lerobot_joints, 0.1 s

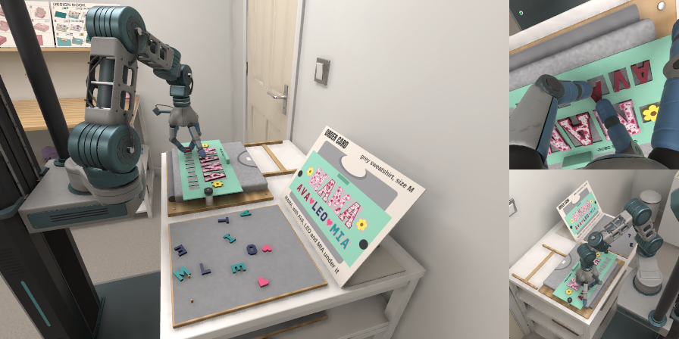R joints 60 -120 19 106 1 55 35, 330 178 86, 0 -1 -100, 91 42 0, 14, tips 0 -16 158, 112 0 148, 0 16 158, -116 0 145. Torso joints 576. Base. Camera 307 -775 507, 26 83 -49, 96 -28 2
{"j1.pos": 60.0, "j2.pos": -120.2, "j3.pos": 19.0, "j4.pos": 106.4, "j5.pos": 0.6, "j6.pos": 55.1, "j7.pos": 34.7, "grip.pos": 8, "thumb_x.pos": 0.0, "thumb_y.pos": -16.5, "thumb_z.pos": 157.7, "index_x.pos": 111.7, "index_y.pos": 0.0, "index_z.pos": 148.1, "middle_x.pos": 0.0, "middle_y.pos": 16.2, "middle_z.pos": 158.3, "ring_x.pos": -116.2, "ring_y.pos": 0.0, "ring_z.pos": 145.0, "t1.pos": 575.9, "forward.pos": 0.0, "left.pos": 0.0, "turn_left.pos": 0.0}

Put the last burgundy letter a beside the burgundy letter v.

{"j1.pos": 60.0, "j2.pos": -120.2, "j3.pos": 20.2, "j4.pos": 106.9, "j5.pos": 0.3, "j6.pos": 52.9, "j7.pos": 34.9, "grip.pos": 0, "thumb_x.pos": 0.0, "thumb_y.pos": -12.3, "thumb_z.pos": 156.4, "index_x.pos": 111.6, "index_y.pos": 0.0, "index_z.pos": 148.2, "middle_x.pos": 0.0, "middle_y.pos": 10.1, "middle_z.pos": 155.7, "ring_x.pos": -116.2, "ring_y.pos": 0.0, "ring_z.pos": 144.3, "t1.pos": 576.0, "forward.pos": 0.0, "left.pos": 0.0, "turn_left.pos": 0.0}
